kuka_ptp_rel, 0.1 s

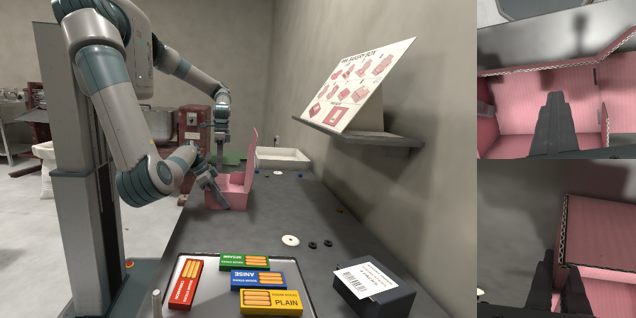R joints 25 26 -84 115 -8 -91 87, 443 -72 26, 59 -4 -81, 6 100 0, 9. L joints 64 40 -103 125 56 -69 87, 406 115 114, 0 -18 -98, 6 98 -18, 0. Torso joints 879. Base. Camera 418 -889 461, 7 96 -28, 100 -6 6

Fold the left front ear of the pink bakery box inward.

R: GRIP(0.0)
L: PTP_REL {A1 -0.64, A2 1.18, A3 -1.52, A4 2.80, A5 -2.49, A6 -2.65, A7 2.02}
